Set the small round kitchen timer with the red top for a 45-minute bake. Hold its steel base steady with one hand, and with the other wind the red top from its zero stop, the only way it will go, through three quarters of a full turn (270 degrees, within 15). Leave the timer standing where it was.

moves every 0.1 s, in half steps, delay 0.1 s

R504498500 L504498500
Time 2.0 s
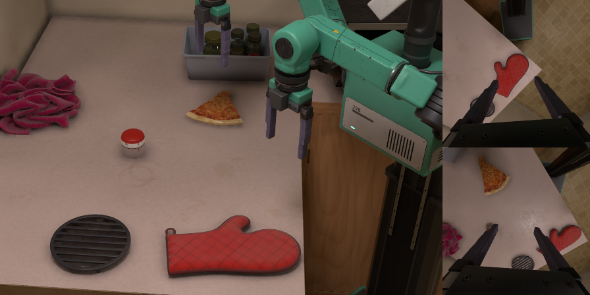C537 R499722640500600500565500424080e557682683 L538723552500600500565500424080e604676521

R497502501500494500500 L499504506503496502500
R484508500500484500500 L493514517506490506500
R468520500500466500500 L483528529515478511500
R451530502500448500500 L471540546526464515500
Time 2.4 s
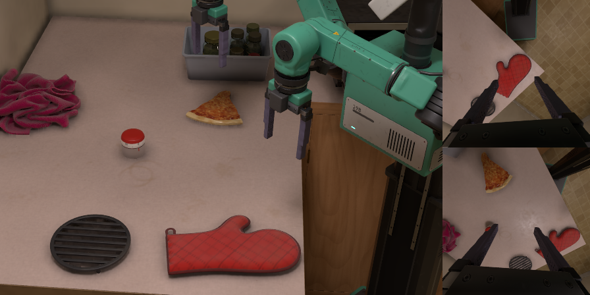C537 R497723640500600500571500430080e556682683 L537725555497600503569504428080e604677520

R436540500499432502500e451520488 L462552559537454516500
R424546500501422503500e446518481 L457558567544448516500
R421546501501416503500e438534480 L455560571549448514500
R419546500501414503500e431550479 L454560573552448514500
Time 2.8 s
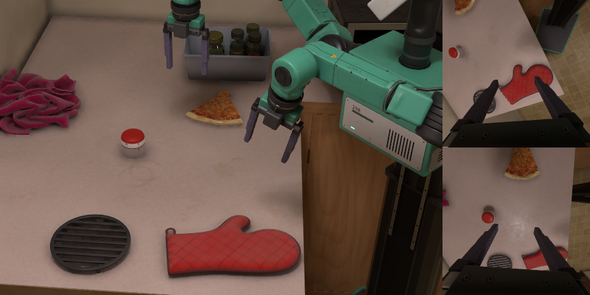C537 R480734641501600500598499482080e541690680 L526738569479593530588531465080e604683515

R418548502501418503500e434552474 L456558572553450508500
R422548504499422502500e448526466 L458554568554454506500
R426548504499422502500e460488454 L459554567556458502500
R426550501500418504500e461478443 L458554568560460500500e471532506
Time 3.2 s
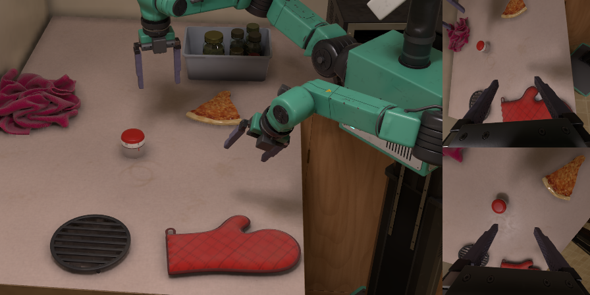C537 R463745641502600500592498540080e530694672 L516751584462576553592538511080e601690513

R428556498500416504500 L457554570562462496500
R436568498500414504500 L457556570566464494500
R453576501498418503500 L458554566565468491500
R472576500498424503500 L462546559561474491500e456588521
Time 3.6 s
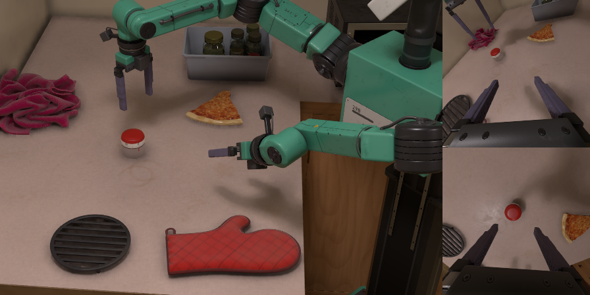C537 R451757641501600500558499581080e523694663 L508761597451553569587523545080e595695517

R489564498499436502500 L470538548551480492500e474608506
R500544496501456503500e493510492 L481528533535486495500e487600502
R505524496501476503500e497510498 L491516520522492499500e495572504
R505508499499490502500
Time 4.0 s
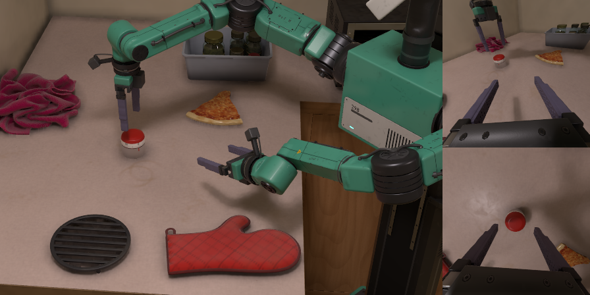C537 R448770641501600501521499598080e520698659 L501769606444533576581501559080e588714519

hold
L502498501
hold
hold
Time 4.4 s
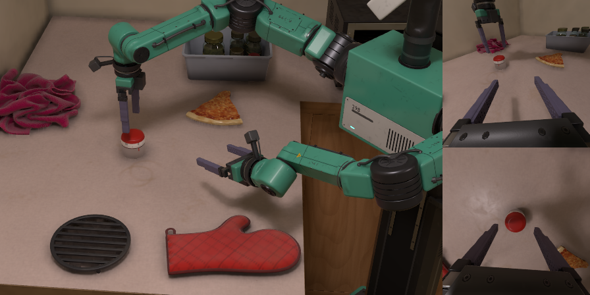C537 R448770641500600500519500598080e520699660 L501770607443531576580500560080e588718519

hold
R507496500 L505496499
R510494499 L507496500
hold
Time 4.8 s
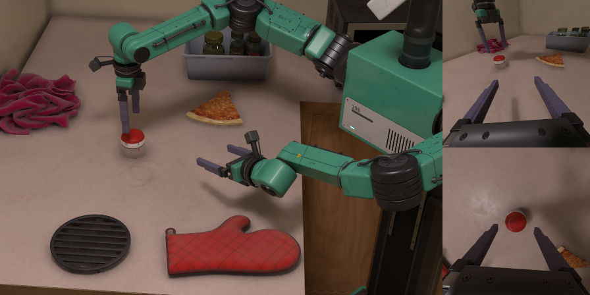C537 R448770641500600500519500598080e520699660 L501769606443531576580500560080e588718519

hold
hold
R503508499
R503520499
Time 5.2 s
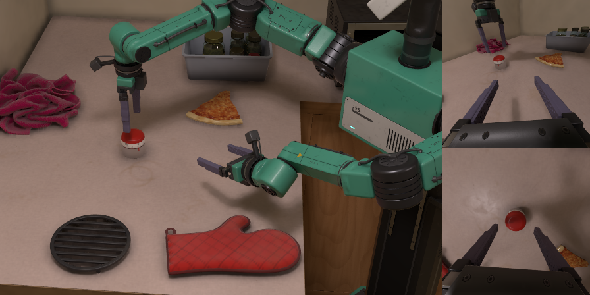C537 R448771641500600500519500598080e520699661 L502769607443531576580500560080e588717519

R503534499
R503542499
R503538499
R503530499
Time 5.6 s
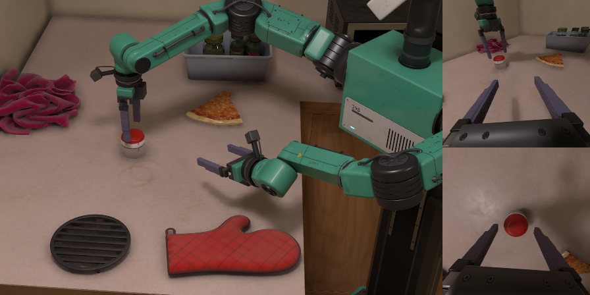C537 R448778641500600500519500598080e519700660 L502769607443531576580500560080e588717519

R504524498
R504518500
R504508500
hold
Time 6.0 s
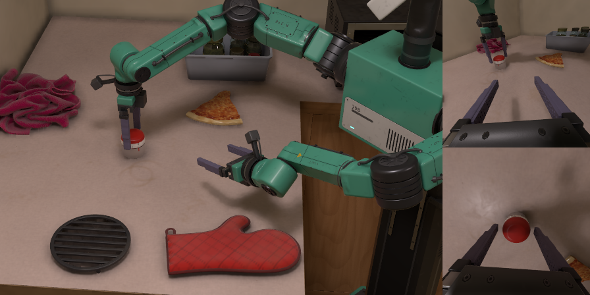C537 R448784641500600500519500598080e518702658 L502769607443531576580500560080e588717519

R504498500
R504498500500500500468
hold
R504496500
hold
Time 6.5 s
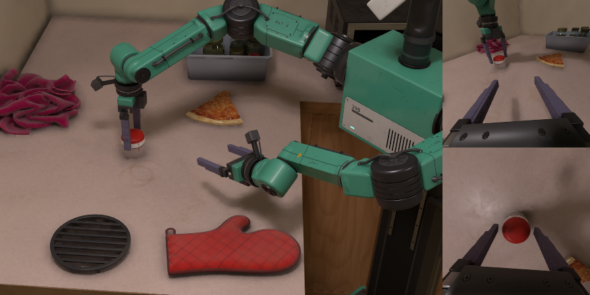C537 R448784641500600500519500598065e518702658 L502769607443531576580500560080e588717519

hold
hold
hold
R504482500
R505466499
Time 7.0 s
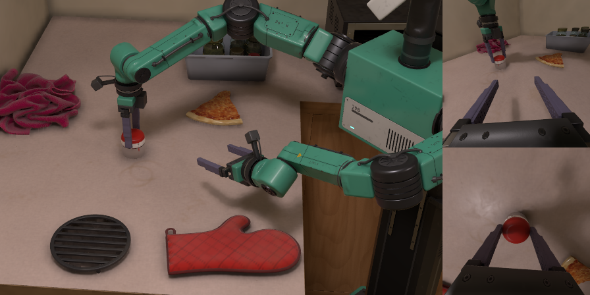C537 R448783641500600500519500598061e518702659 L501769607443531576580500560080e588717519

R515444495
R530432487
R557438477
R582456469
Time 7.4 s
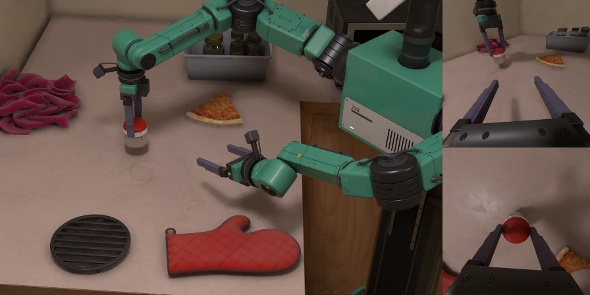C537 R451772639500600500519500598061e521700663 L501769607443531576580500560080e588717519

R596478461
R599494453 L501498503
R600500451e522620515 L493502512
R598498455e525580509 L483506525
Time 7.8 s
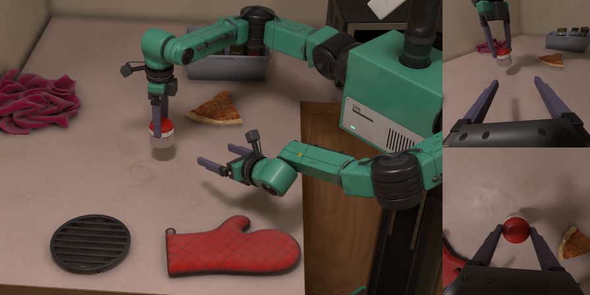C537 R473768629499600500519500598061e530724676 L501770608443531576580500560080e588718520

R591498462501500498500e522542510 L470514545
R581498468e516516512 L462520559
R561500478e512498511 L462520559
R544500484e508496509 L467516550
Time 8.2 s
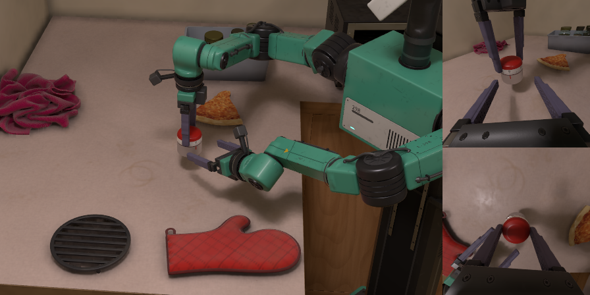C537 R487768622499600500519500598061e533730677 L494773617444531577580500559080e583723528

R525498489 L476512534
R512498495 L484510521
L492504509
hold
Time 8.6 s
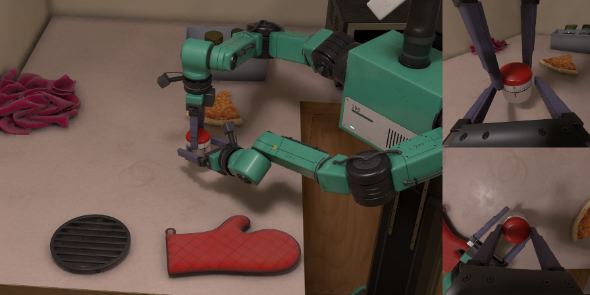C537 R491769621500600500519500598061e534730678 L489776624443531576580500560080e581732539

hold
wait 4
R502498501
hold
hold
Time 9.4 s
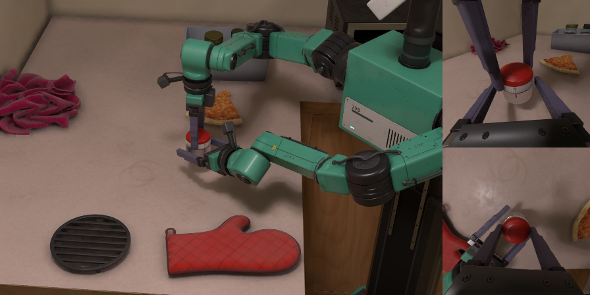C537 R491769621500600500519500598061e534730678 L488776624443531576580500560080e581732539

hold
L504498500500500500468
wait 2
L504496500
hold
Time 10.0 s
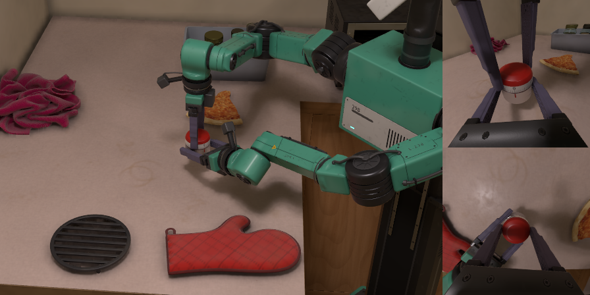C537 R491769621500600500519500598061e534730678 L489776624443531576580500560061e581732539

hold
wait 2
R504498500500510500500
R504498500500522500500
R504498500500542500500
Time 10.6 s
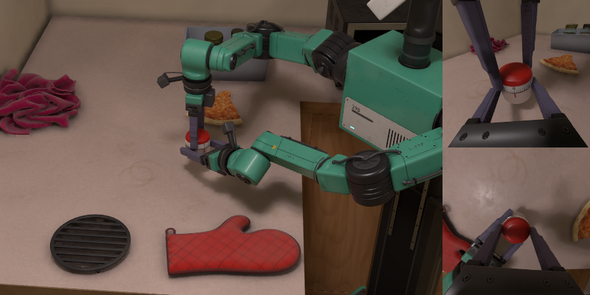C537 R491769621500600500521500598061e534730678 L489776624444531576580500559061e581732539

R504498500500562500500
R504498500500584500500
R504498500500600500500e499490502
R504498500500608500500
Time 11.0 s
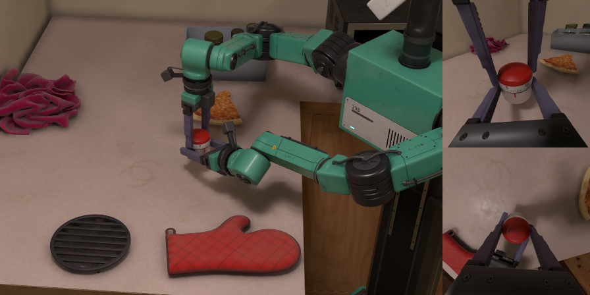C537 R491769621500600500568500574061e534730678 L489776624444531576580500559061e581732539

R504498500500610500500e500486504
R503498499500610500500
R503498499500612500500
R503498499500612500500
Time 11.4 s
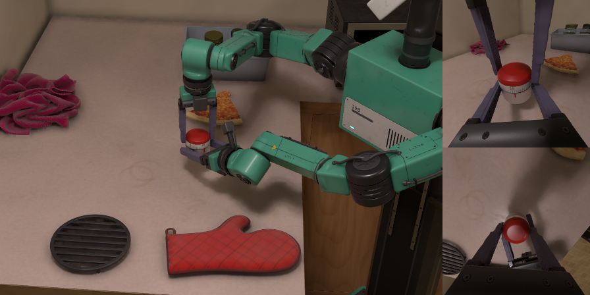C537 R491769621500600500600500503061e534729679 L489776624443531576580500560061e581732539

R503498499500612500500
R503498499500612500500
R503498499500612500500
R502498501500610500500
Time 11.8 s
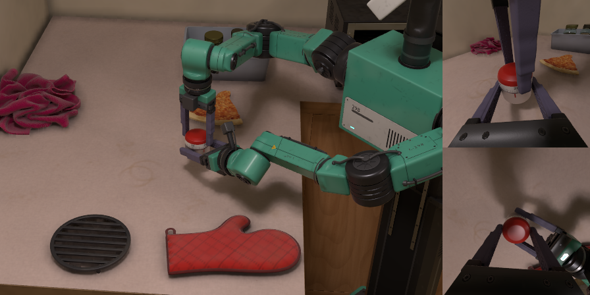C537 R491769621500600500570500429061e534729678 L488776624443531576580499560061e581732539

R502498501500610500500e498498499
R503498499500612500500
R503498499500612500500
R503498499499612502500e500498500
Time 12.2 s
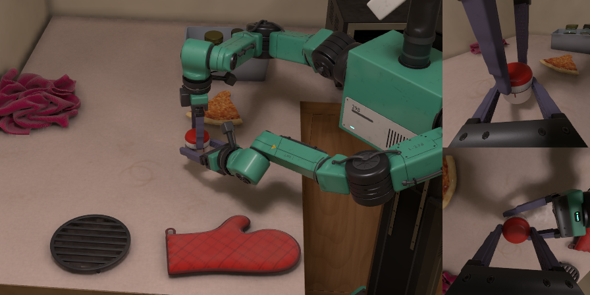C537 R491769621500600500497500400061e534730678 L488776624444531576580499560061e581732539

R502498501499612502500
R502498501500612500500
R502498501500612500500
R502498501500610500500
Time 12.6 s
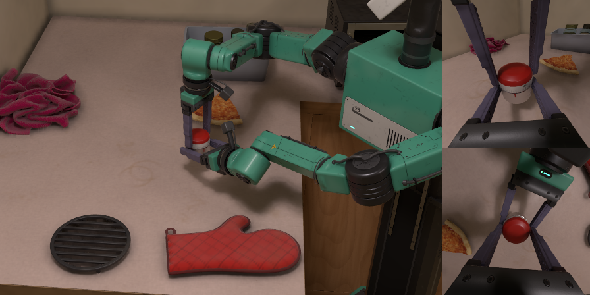C537 R491769621500600500432500427061e534730678 L488776624444531576580499560061e581732539

R502498501500606500500
R502498501500592500500e501498503
R504498500500576500500
R503498502500554500500
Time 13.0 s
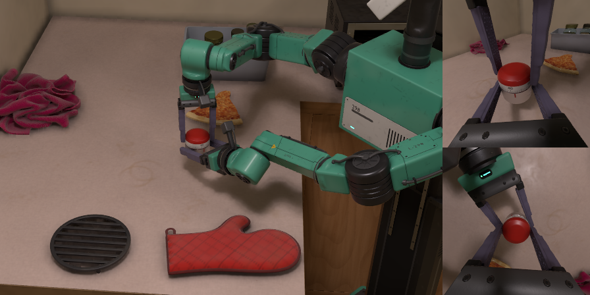C537 R491769621500600500400500493061e534730678 L488776625444532576580499559061e581731539

R502498501500534500500e501522494 L504496498
R502498501500516500500
R503498499
hold
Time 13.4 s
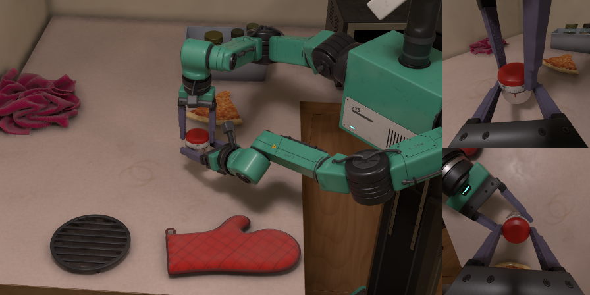C537 R491769621500600500402500521061e534733677 L489776625444531576580500559061e581731539

hold
L504496498502500501519
hold
hold
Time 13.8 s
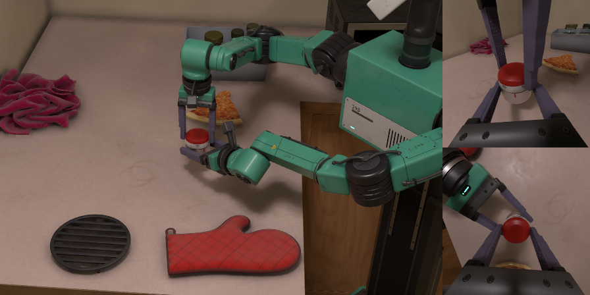C537 R491769621500600500402500521061e534733677 L488776624444531577580500559080e581732539

L506498501
L506496501
L510494494
R502496501 L517490482
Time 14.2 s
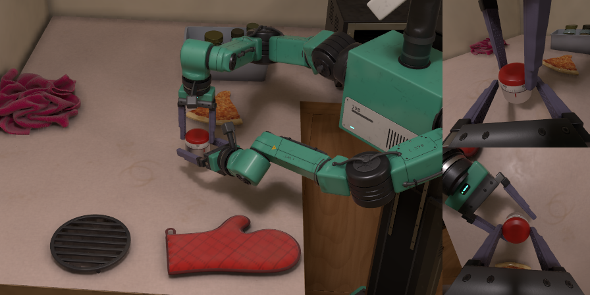C537 R491769621500600500402500521061e534733677 L489776624444531577580499559080e581732538

R492496507 L527486469
R476496514e495480504 L535482460
R453496521e491468504 L537480456
R434496531501500503500e485460498 L537478459
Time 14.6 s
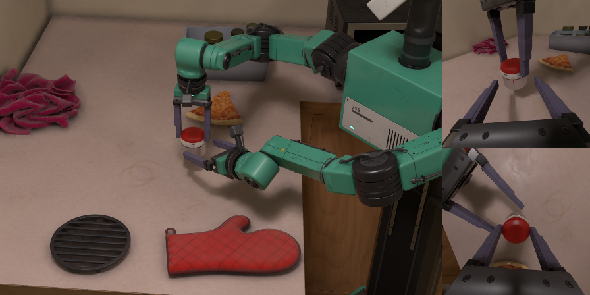C537 R485769624501600500402501521061e533730677 L495773616443531576580499560080e583723529

R420496539 L530482469
R412498541 L522488478
R410498545500500500500 L515494490
R408498548
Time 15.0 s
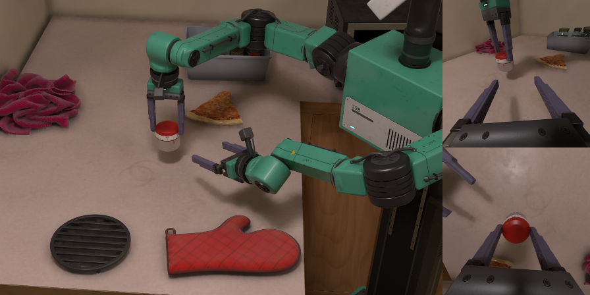C537 R467770632502600500402502520061e528713675 L499770610443531576580499560080e586719523

R409508547
R418526538501500505500
R443546523
R470558513
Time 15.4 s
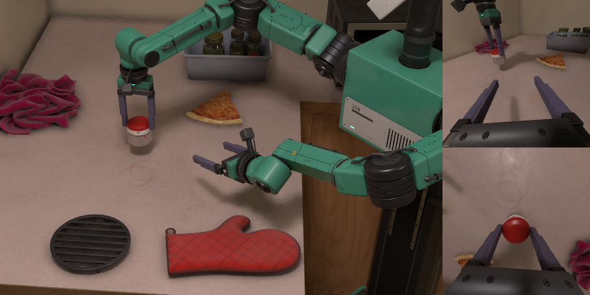C537 R450776640501600500402501521061e520700661 L499770610443531577580499560080e586719523

R490550506
R501534503499500502500
R506514501
hold
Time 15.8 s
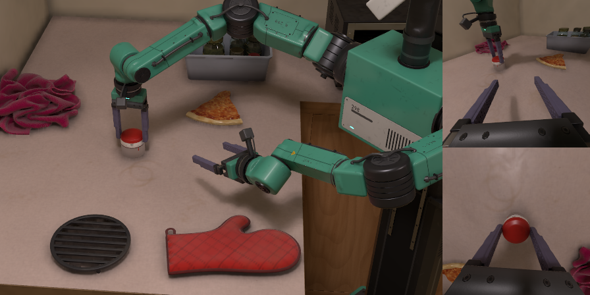C537 R448784641500600500402500521061e518702658 L499770611444531577580499559080e586719523

hold
hold
hold
hold
hold
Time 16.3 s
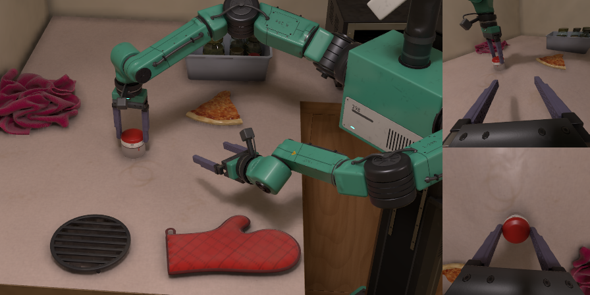C537 R448784641500600500402500521061e518702658 L499770610444531577580499559080e586720523

L503498502
hold
L502498501
hold
hold
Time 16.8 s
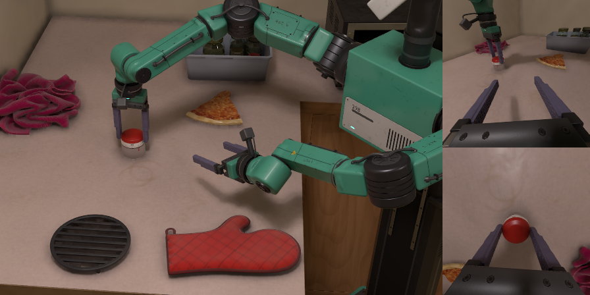C537 R448784641500600500402500521061e518702658 L499770611444531577580499559080e586720523

R504502500500500500520
hold
hold
hold
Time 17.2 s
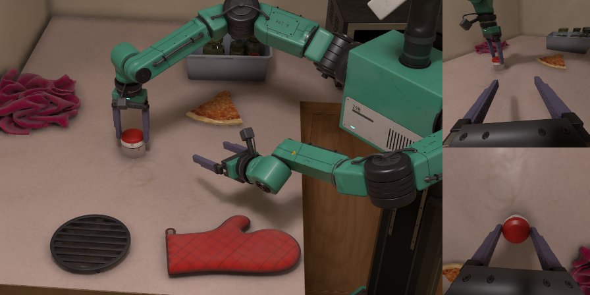C537 R448784641500600500402500521077e518702658 L499770611444531577580499559080e586720523

hold
hold
R504486500
R504474500
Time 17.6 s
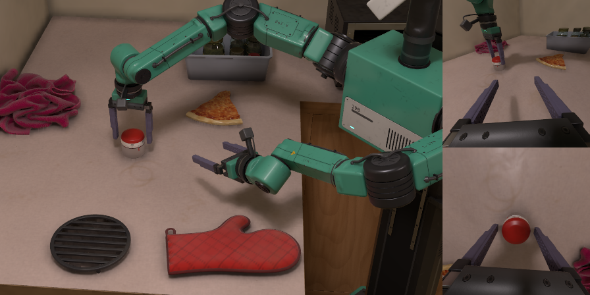C537 R448783641500600500402500521080e518702658 L499770611444531577580499559080e586720523

R504454500
R504430500
R505416499
R507412500
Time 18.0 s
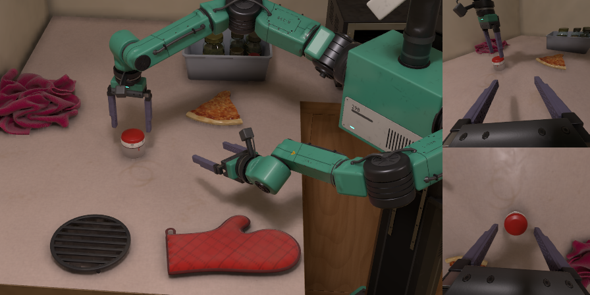C537 R448771641500600500402500521080e520698660 L499770611444531577580499559080e586720523

R504422500
R504444500
R504466500
hold
